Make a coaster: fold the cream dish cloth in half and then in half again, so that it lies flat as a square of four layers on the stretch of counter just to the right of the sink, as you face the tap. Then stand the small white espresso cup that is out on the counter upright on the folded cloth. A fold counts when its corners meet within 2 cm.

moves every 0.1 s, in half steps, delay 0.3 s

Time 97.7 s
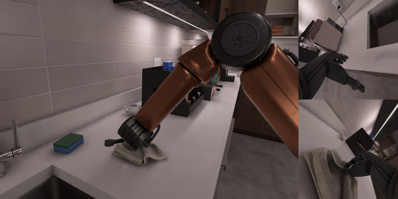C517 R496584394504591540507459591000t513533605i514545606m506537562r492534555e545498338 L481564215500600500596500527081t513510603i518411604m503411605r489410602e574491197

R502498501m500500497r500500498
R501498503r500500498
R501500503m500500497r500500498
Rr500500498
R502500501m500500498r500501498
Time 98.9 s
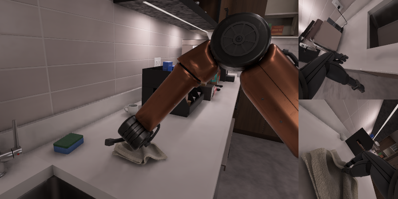C517 R496584395504591540507459591000t513534605i514544606m506538553r492535548e545498338 L481564215500600500596500527081t513510603i518411604m503411605r489410602e574491197

hold
R496486507495502501500
R491474516489506503500
R488470521485508503500
R486472524485508503500
R484478528485508503500
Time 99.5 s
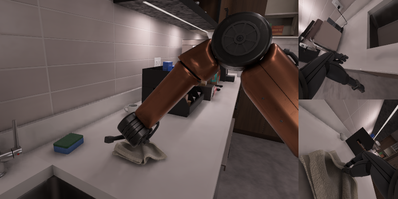C517 R495582396504592538509462592000t513534605i514544606m506538553r492536547e546498338 L481564215500600500596500527081t513510603i518411604m503411605r489410602e574491197

R485484530486508501500
R486488529487506502500
R489492526490504501500
R494494515495504501500
hold
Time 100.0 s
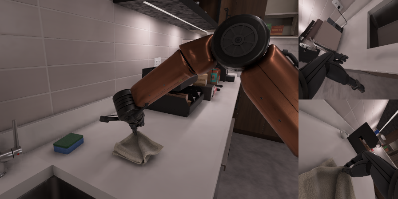C517 R491577402504597525516474595000t513535605i514544606m506538553r492536547e547498340 L481564215500600500596500527081t513510603i518411604m503411605r489410602e574491197

R501500498500500500500
hold
Ri510459468
R500498500
hold
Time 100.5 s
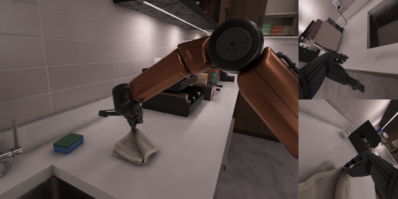C517 R490576405504598520518479596000t513535605i514544606m506538553r492536547e546500342 L481564215500600500596500527081t513510603i518411604m503411605r489410602e574491197

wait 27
Ri510459468
hold
hold
hold
hold
hold
hold
hold
hold
hold
hold
hold
hold
hold
hold
hold
hold
hold
hold
hold
hold
hold
hold
hold
hold
hold
Ri510459468
hold
hold
hold
hold
hold
hold
R491506516492506502500
R485512530484514504500
R483522537480518507500
R483526534480518507500
R489526526484516504500
R493524517486512504500
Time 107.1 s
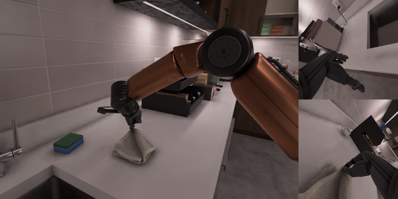C517 R488577409504599514523485596000t513535605i514544606m506538553r492536547e543503344 L481564215500600500596500527081t513510603i518411604m503411605r489410602e574491197

R498514508492506502500
hold
hold
hold
R500510500
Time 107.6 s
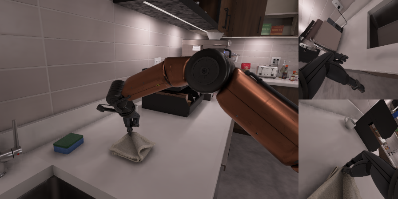C517 R485584414500600500536500593000t512535605i514544606m506538553r492536547e538513350 L481564215500600500596500527081t513510603i518411604m503411605r489410602e574491197

R499518502
hold
hold
R502498501
hold
R500500500t507541472i510460469
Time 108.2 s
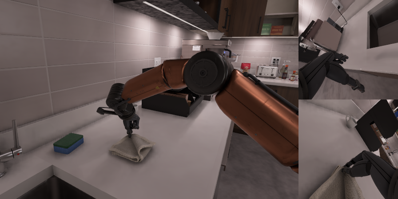C517 R485586414501600500536500593000t512535605i514544606m506538553r492536547e538514350 L481564215500600500596500527081t513510603i518411604m503411605r489410602e574491197

Rt505530482i507469480m500499502r500499502
Rt502507495i502492495m500498506r500499504
Rt500489499i499512499m500500507r500498507
Rt500487500i498515500m500501506r500498507
Rt500486500i497516500m500500505r500499505
Rt500493500i498508500
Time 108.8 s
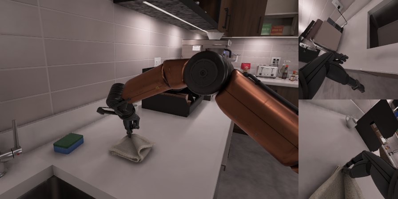C517 R485586414500600500536500593000t512532604i515544605m506536557r492535549e538514350 L481564215500600500596500527081t513510603i518411604m503411605r489410602e574491197

Rt500498500i500501500m500499501
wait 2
R500496500
R498478499
R499458495
R506446482
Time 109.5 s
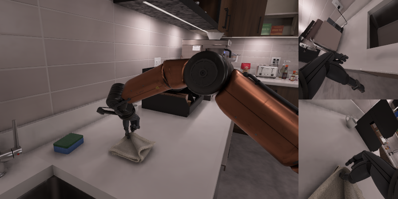C517 R485586414500600500536500593014t512520604i513558605m506536562r492534555e538514350 L481564215500600500596500527081t513510603i518411604m503411605r489410602e574491197

R515442467
R525442450
R532444437
R534446434
R531450439
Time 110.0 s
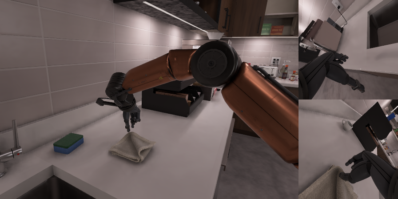C517 R486575411500600500536500593014t512520604i513558605m506536562r492534555e541508347 L481564215500600500596500527081t513510603i518411604m503411605r489410602e574491197

R523462453
R515474470
R507488483
hold
hold
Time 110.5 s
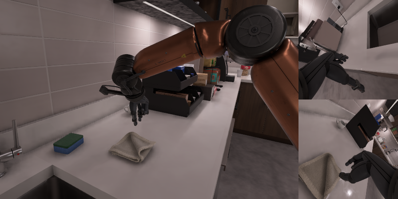C517 R494562395500600500536500593014t512520604i513558605m506536562r492534555e554494340 L482564215500600500596500527081t513510603i518411604m503411605r489410602e574491197

hold
R499506497500488500500t500504500i500497500
R498510492500476500500t502518495i502484495m500500498r500500498
R498512487500468500500t501506499i501494499m499500500r499500500
R496514486500466500500t502519493i503482493m500500499r500500498
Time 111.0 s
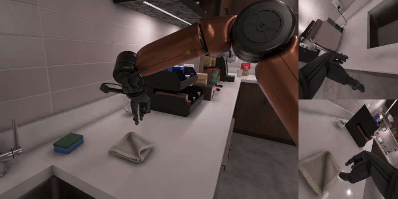C517 R495560392500600500535500594014t512521604i513558605m506536562r492534555e555493339 L481564215500600500596500527081t513510603i518411604m503411605r489410602e574491197

R496516486500464500500t500500501i500500501m500500501r500500501
R496516486499464502500t501512496i502489496m500500498r500500498
R496516486499464502500t499489503i498510503m500500501r500500501
R496514486500464500500i498510503r500500501
R496516486500464500500
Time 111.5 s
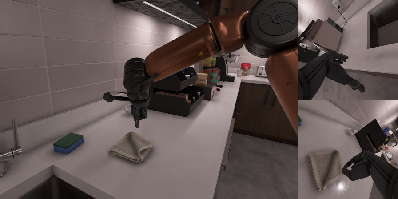C517 R494565389501600500504500600000t514534602i514545602m506536561r492534554e560490338 L481564215500600500596500527081t513510603i518411604m503411605r489410602e574491197

R496516486500464500500
R496516486498464499500
R497516489500464500500
R497516489499464502500
R497518489499464502500
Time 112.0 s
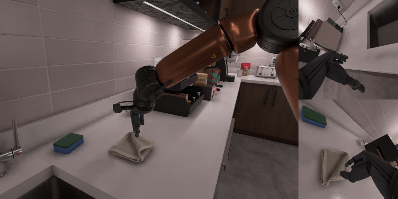C517 R493569385501600500469500595008t513524604i513554605m506536562r492534555e565488337 L481564215500600500596500527081t513510603i518411604m503411605r489410602e574491197

R498518492500464500500
R498518492500464500500
R497518494498464499500
R500520493498464499500
R499522495499464502500
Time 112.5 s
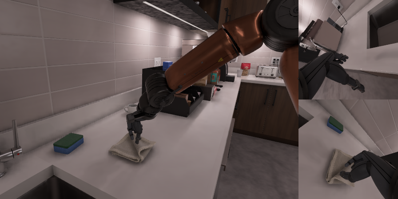C517 R492574382500600500439500579009t513524604i513554605m506536562r492534555e568487337 L481564215500600500596500527081t513510603i518411604m503411605r489410602e574491197

R499520495499466502500
R498516496500472500500
R499510497500478500500
R499504497
hold
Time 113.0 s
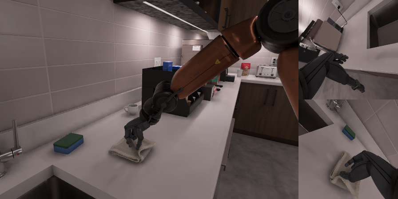C517 R491580381500600500417500555009t513524604i513554605m506536562r492534555e567488339 L481564215500600500596500527081t513510603i518411604m503411605r489410602e574491197

hold
hold
R493512500
R486522501e486514517
R486524501500498500500
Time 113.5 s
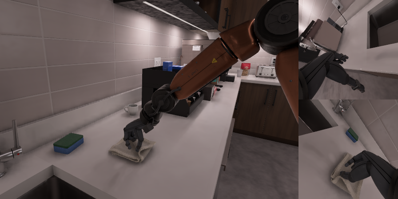C517 R491581381500600500413500549009t513524604i513554605m506536562r492534555e567489340 L481564215500600500596500527081t513510603i518411604m503411605r489410602e574491197

R495520501
hold
R501502498
R500500500
R500500500
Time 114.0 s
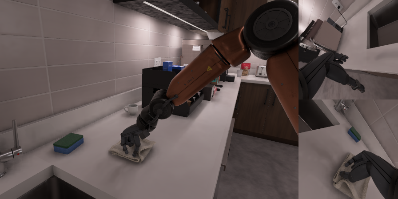C517 R488586381500600500412500548009t513524604i513554605m506536562r492534555e565491343 L481564215500600500596500527081t513510603i518411604m503411605r489410602e574491197

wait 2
R500504500
R500506500
R500506500
R502502501
hold
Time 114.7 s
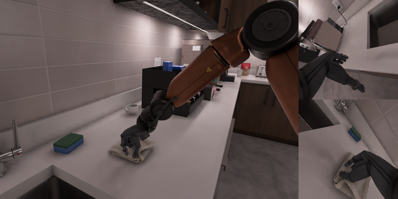C517 R488587381500600500413500548009t513524604i513554605m506536562r492534555e564492344 L481564215500600500596500527081t513510603i518411604m503411605r489410602e574491197

hold
R503500499t500504500i500495500
R504500498
R504498498i501495500
R504498498t500504500i501495500e507498504
R504500498i501495500e507500504
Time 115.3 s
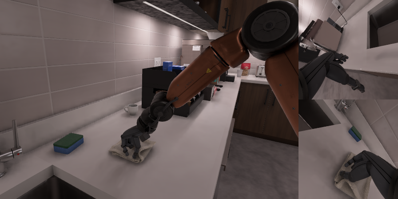C517 R489587381500600500412500548008t513524604i513553605m506536562r492534555e564492344 L481564215500600500596500527081t513510603i518411604m503411605r489410602e574491197

R505500499t500503500i501495500e504500500
R504498498t500503500i501494499e503498499
R504498498t499504500i500495499e503498499
Ri500495499e502500501
Rt500504500
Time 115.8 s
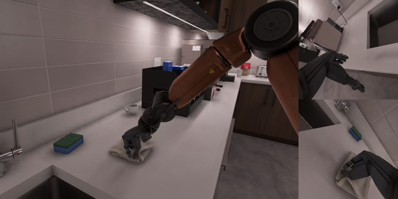C517 R490587380500600500413500548000t513530604i514546606m506536562r492534555e565492344 L481564215500600500596500527081t513510603i518411604m503411605r489410602e574491197

R502500501t500505500
Ri500497499
R500498500t500501500i499504501
R497492501t501489499i498518501
R495484504
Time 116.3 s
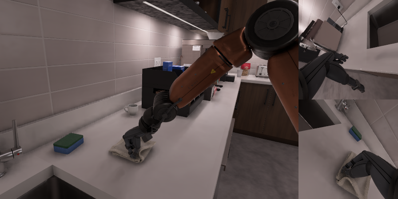C517 R490587380500600500413500548000t512532605i514541605m506536562r492534555e565491344 L481564215500600500596500527081t513510603i518411604m503411605r489410602e574491197

R492488507i499512499
R492496507i500504499
Rt500498500
hold
R500498500
